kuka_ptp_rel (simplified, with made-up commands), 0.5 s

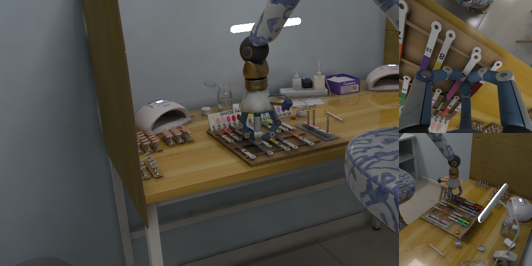R joints -37 37 0 107 -2 37 -57, 421 261 41, 0 -3 -100, -10 100 -3, 12, tips 0 -15 134, 10 8 132, -11 8 132. Torso joints 474. Base. Camera -647 690 477, 92 -22 -33, -26 -96 -8

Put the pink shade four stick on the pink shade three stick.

PTP_REL {A1 12.46, A2 -6.14, A3 -1.28, A4 4.99, A5 -2.22, A6 1.49, A7 -11.46}
GRIP(0.0)
